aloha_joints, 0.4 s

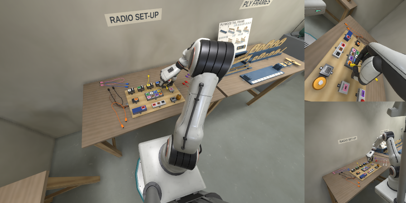R joints 27 26 96 -117 -91 72, 555 -120 99, 9 1 -100, -3 100 1, 0, tips 23 57 154, 26 79 156, 9 64 89, -15 61 80, -31 59 72. Torso joints 508. Base. Camera 12 138 715, 57 -14 -81, -25 -97 0
[0.474, 0.457, 1.681, -2.048, -1.596, 1.260, 0.00, 0.023, 0.057, 0.154, 0.026, 0.079, 0.156, 0.009, 0.064, 0.089, -0.015, 0.061, 0.080, -0.031, 0.059, 0.072, 0.508, 0.000, 0.000, 0.000]

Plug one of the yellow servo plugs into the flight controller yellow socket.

[0.441, 0.668, 1.430, -2.084, -1.917, 1.614, 0.00, 0.028, 0.079, 0.141, 0.030, 0.058, 0.143, 0.009, 0.064, 0.089, -0.015, 0.061, 0.079, -0.030, 0.059, 0.072, 0.508, 0.000, 0.000, 0.000]
